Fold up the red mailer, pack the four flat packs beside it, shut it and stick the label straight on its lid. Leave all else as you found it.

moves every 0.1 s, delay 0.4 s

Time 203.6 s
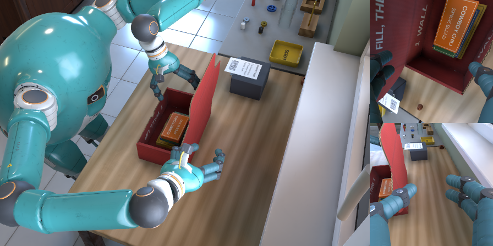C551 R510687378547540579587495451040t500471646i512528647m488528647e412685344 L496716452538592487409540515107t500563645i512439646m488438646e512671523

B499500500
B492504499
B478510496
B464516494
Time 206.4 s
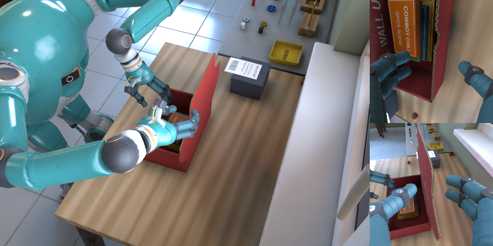C551 R497681403549539578586494449040t500471646i512528647m488528647e401689369 L478730454539591485415542532065t500547645i512465646m488464646e491679528

Lt500497499i500505499m500505499
Lt500496500i500501500m500501500
R501501502t500505500i500495500m500495500 L500503500t500494499i500503499m500503499
R506505509 L500511500t500500501i500500501m500500501
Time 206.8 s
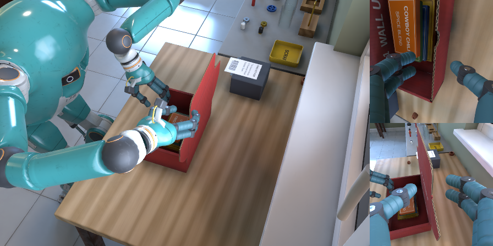C551 R497681403549539578586494449040t500471646i512528647m488528647e401689369 L478730454539591485415542532046t500534645i512471647m488471646e491679528

R510508515500500499500t500505500i500495500m500495500 L500517500t500496500i500504500m500504500
R511509518t500505500i500495500m500495500 L500517500m500504501
R510508517499500499500t500505500i500495500m500495500 L500513500t500495500i500505500m500505500
R508507513t500505500i500495500m500495500 Lt500495500i500504500m500505500
R506505508t500505500i500495500m500495500 Lt500496500i500504500m500505500
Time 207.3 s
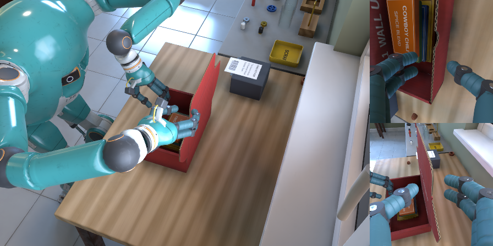C551 R498682405549539578586494449034t500474646i512525647m488525647e401689369 L478732454539591485415542532041t500531645i512473646m488473646e491680528

R502502504t500505500i500495500m500495500 L500500500t500495500i500504500m500505500
Rt500505500i500495500m500495500 Lt500495500i500504500m500505500
R500500500500499499500t500505500i500495500m500495500 Lt500496500i500504500m500505500
Rt500505500i500495500m500495500 Lt500496500i500504500m500505500
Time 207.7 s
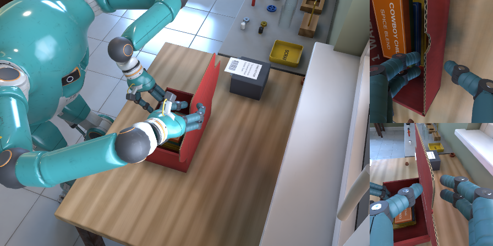C551 R503685412550539577586493449022t500480646i512519647m488519647e404691369 L478738454539591485415542532031t500526645i512478646m488478647e492683528

R500500500500500500500t500505500i500495500m500495500 L500500500t500496500i500504500m500505500
Rt500505500i500495500m500495500 Lt500496500i500504500m500505500
R500500500t500505500i500495500m500495500 Lt500496500i500504500m500505500
Rt500502499 Lt500496500i500504500m500505500
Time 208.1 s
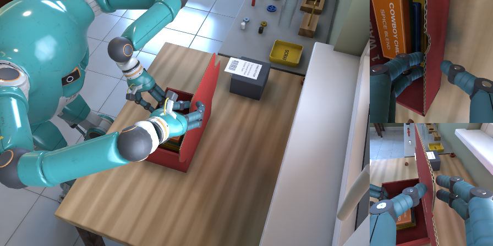C551 R503686413550539578586492449011t500486646i512514647m488514647e404691370 L478738454539591485415542532020t500520645i512482646m488484647e492683528

Rt500514493i500489495m500490495 Lt500496500i500504500m500505500
Rt500525484i500481489m500481489 Lt500495500i500504500m500505500
Rt500531479i500476485m500476486 Lt500495500i500505500m500501499
Rt500529480i500477486m500477487 Lt500495500i500505500m500500499
